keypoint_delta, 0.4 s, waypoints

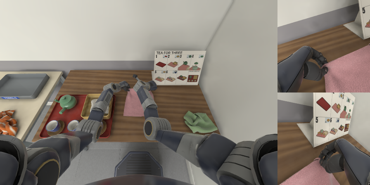R 93 703 544, 0 96 27, 83 -15 54, 0, tips 16 45 122, 24 56 125, 5 54 124, -10 43 56, -22 42 51. L -88 729 545, 43 90 4, 0 4 -100, 0, tips 15 -43 122, 23 -57 125, 7 -56 124, -10 -43 56, -22 -41 51. Base. Head 0 54. Camera 766, 0 82 58, 100 0 0

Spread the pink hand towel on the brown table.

R503501508498493524497491524t502520490i497488495m500490494r500500500l500500500 L501502513500499516500497516t503479490i498512495m498511495r500500500l500500500 B500500500
